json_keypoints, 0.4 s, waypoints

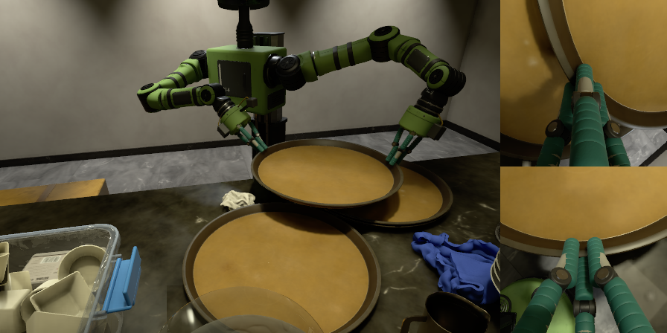R 341 263 953, -3 77 -64, 86 35 38, 10. L 214 613 952, 23 -31 -92, 56 -73 39, 13. Camera 1061 746 1333, -72 -53 -45, -58 82 -3
{"right": {"points": [344.9, 170.7, 1029.8, 328.4, 257.3, 947.1, 354.0, 267.7, 958.3]}, "left": {"points": [186.7, 651.1, 1062.4, 223.6, 601.5, 958.3, 205.3, 625.2, 945.6]}}

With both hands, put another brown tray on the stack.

{"right": {"points": [286.7, 257.0, 1026.1, 267.0, 344.3, 945.6, 283.5, 352.7, 953.2]}, "left": {"points": [93.9, 723.0, 1058.9, 129.3, 682.1, 951.3, 117.1, 696.2, 943.9]}}
